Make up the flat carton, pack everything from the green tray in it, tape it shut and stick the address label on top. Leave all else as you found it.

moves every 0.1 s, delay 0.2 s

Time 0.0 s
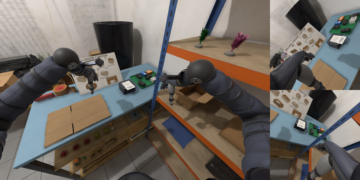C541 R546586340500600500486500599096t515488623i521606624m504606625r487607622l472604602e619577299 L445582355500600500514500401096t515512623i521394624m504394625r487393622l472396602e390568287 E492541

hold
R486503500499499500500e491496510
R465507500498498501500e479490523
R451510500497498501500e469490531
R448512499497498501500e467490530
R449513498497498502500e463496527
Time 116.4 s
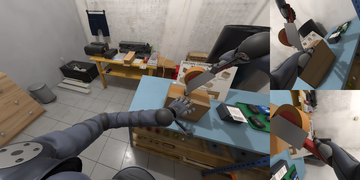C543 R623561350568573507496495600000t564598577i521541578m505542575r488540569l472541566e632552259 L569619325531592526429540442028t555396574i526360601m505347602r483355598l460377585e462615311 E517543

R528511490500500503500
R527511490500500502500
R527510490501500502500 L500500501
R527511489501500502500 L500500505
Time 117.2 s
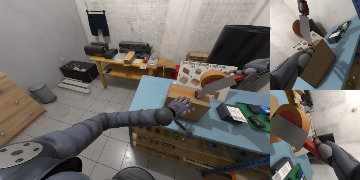C543 R645568341555583512497487599000t564598577i521541578m505542575r488540569l472541566e640557239 L569619327531592525429540442028t555396574i526360601m505347602r483355598l460377585e462614312 E517543

R521512492500500502500e502500484 L505500535
R521512492500500502500e502502486 L504502535
R520512493500500502500 L503506531
R521512492500500502500 L502512519
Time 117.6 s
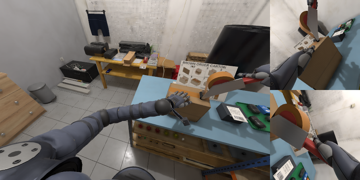C543 R654571337548586515498484599000t564598577i521541578m505542575r488540569l472541566e642558231 L571619340530592525429539442028t555396574i526359601m505347602r483355598l460377585e462610315 E517543

R520511492500500502500 L501518508
R518509493500500501500 L500518502e497504496
R513508496500500499500 L500517500i501499499
R507505499499500498500 L500515500t499499500i501503503r500501501l500502502
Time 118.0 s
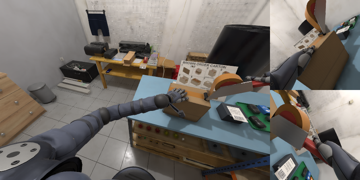C543 R661575334542589517499481598000t564598577i521541578m505542575r488540569l472541566e642558226 L572622348531592525429540442029t555396574i526358599m505347602r483355598l460377585e461610316 E517543

R503504501 Li501503503
Lt501501501i501502501l500502502
Lt501501502i501502502m500503504r500503504l500501501
R502503502 Li501503502m500504505r500504504l500501500
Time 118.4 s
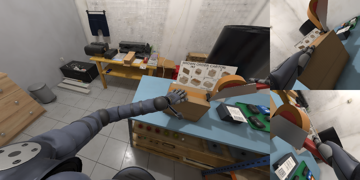C543 R665577333539590519500479598000t564598577i521541578m505542575r488540569l472541566e642559224 L572625349534590527430543443031t555395573i526354594m504344599r482353595l460376584e461611316 E517543

R506504501499500498500 Li501502502m500504505l500501501
R510505500 Lt502502503i501503502r500504505l500502502
R515505499499500499500 Lt501502503i501502503r500504505l500502502
R518506498500500500500 Lt501503503i501503504m500505505
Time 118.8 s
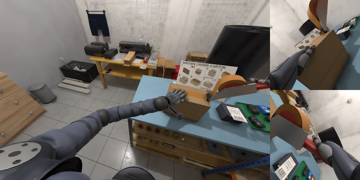C543 R666577333539590519500479598000t564598577i521541578m505542575r488540569l472542566e643559224 L572625349534590527430543443031t555395573i527355593m504344599r482353594l460376583e461611315 E517543

R518508498500500501500 Li501504505m500505506r500506506l500502502
R513506500501500503500 Lm500507507r500506507l500501501
R508507500502500504500 Lt502502503i501504505
R506509499502500505500 Lt504503503m501507507
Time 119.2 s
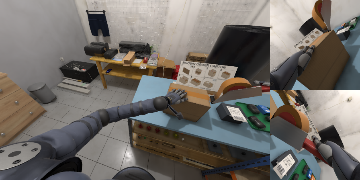C543 R673580331537591519500479598000t565597578i521541578m505542575r488540569l472541565e642559223 L572624349534590527430544443031t555396574i527355594m504345599r482354595l460377584e460611315 E517543

R505510498502500505500 Lt502502502i500504505r500506506
R505510499503500506500 Lt501502502i500504505m500507507r500506506l500500501
R502511501502500506500 Lt500501502i500505506m500507508
R498509502502500506500 Lt502502502m500507508r500506506
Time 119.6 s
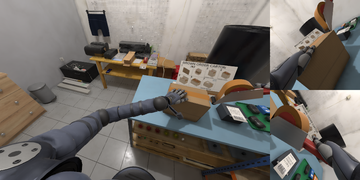C543 R676584331533592521501477597000t565597578i521541578m505542575r488540569l472541565e642560222 L572624349534590528430544443030t556396575i527356596m505346601r482354597l460377584e460611315 E517543

R493508504502500507500 Lt502501502i500504505
R490506505503500507500 Lt501501501r500506506
R491508505502500506500 Lr500506507
R492510505502500506500m500501494 Lt502501501
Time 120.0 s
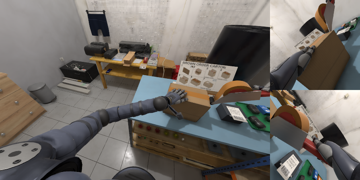C543 R675588331528593523503475597000t565597578i521541579m505542575r488540569l472541565e642561221 L572624349535590528431544443030t556397575i527356597m504346601r482355597l460377585e460611315 E517543

R492513505i501500494 Lt500501501
R493515505 Lt501501501i501504504
R494516505r500501495 Lm501507508
R495514504i500500493
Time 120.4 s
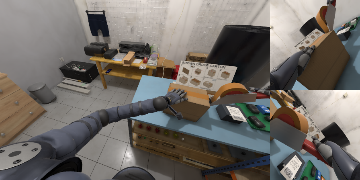C543 R673593332524594525504473596000t565596580i521540579m505541575r488540570l472541565e642562221 L572624349535589528431545443030t555396575i526356597m504346601r482355597l460377585e459611315 E517543

R498504502500500500500 Lt502501501i501504505m502508508
R500491502498500495500 Lm502507507
R504480500496501491500 Lr501506506
R508474497494501488500m500501494 Li501503503m501508508
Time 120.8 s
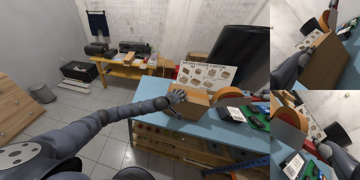C543 R673598332526593524502474597000t565596579i521540579m505541575r488540569l472541565e642563220 L572624349535589528431545443030t555396575i526356597m504346602r482355597l460377585e460611315 E517543

R511468496494500487500 Lt502501501
R512463496494500487500 Lt501501501
R511458497495500488500 L499510500t502501500i500505505
R506456498495500490500e500489509 L499505499t503502500
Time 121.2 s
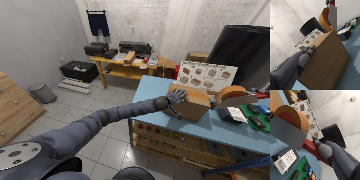C543 R677587330545588517498482598000t565596579i521540578m505541575r488540569l472541565e642561222 L572624349535589528431545443030t556396575i527356596m504346601r482355597l460377585e460611315 E517543

R497455502496500491500e500487514 L499495499t501501500
R488455506497500493500e499488518 L499485500t499500500e504492505
R482455508497500494500e498488521 L499475500t498499500e507487512
R479455508498501495500 L499468499t498499500i500497497m500499500r500497497e507483514
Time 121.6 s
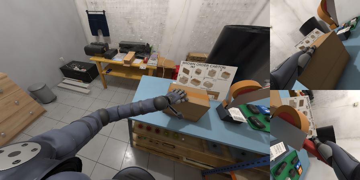C543 R680569329560579511495490599000t565596579i521540578m505541575r488540569l472541565e642558226 L572623349533590527430543443028t558398575i527359599m505349604r483358600l460377585e460610316 E517543

R481463506498501496500 L499472499i500496496m499494494r500495495e505486510
R487475504499500498500 L500480499m499494494
R494488502 L500491499m499496495r500498497
R498496500500500501500 L500497499m500498498
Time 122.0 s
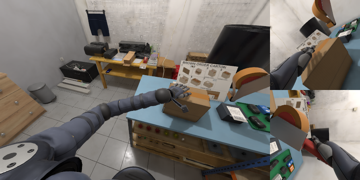C543 R672550332568573507495495600000t565596579i521540578m505541575r488540569l472541565e641551235 L571611349531592526429540442027t556397575i527358598m505351607r483358600l460377585e463604320 E517543

hold
hold
L499500500
hold
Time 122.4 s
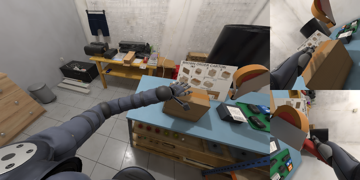C543 R671547332569572507495496600000t565596579i521540578m505541575r488540569l472541565e640550237 L571609348531592525429540442030t555396575i527357597m504346602r483356597l460377585e463603321 E517543

R498498499
L499500500
R498498499
hold
L499499499
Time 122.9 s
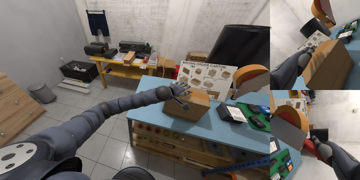C543 R671547332569572507495496600000t565596579i521540578m505541575r488540569l472541565e640550237 L571609349531592525429540442030t555396575i527357597m504346602r483356597l460377585e463603321 E517543

hold
R492499500500498502500 L495498499502502499500
R475499504500492503500 L486494497507506497500
R460499507500488504500 L478491494511510495500
R454499507499486505500 L474489493512512494500
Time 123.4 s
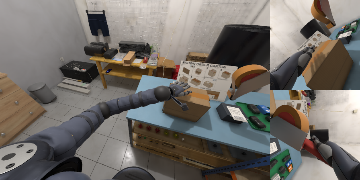C543 R668547333569572508492496600000t565596579i521540578m505541575r488540569l472541565e640550236 L570608348532591527428542445030t555396575i527357597m504346602r483356597l460377585e461603321 E517543

R454499507499486505500 L474489494511512494500
R456500508500486505500 L476490495511511494500
R458501508499486505500 L477491494512511494500
R458500508499486504500e498496507 L477490494512512494500
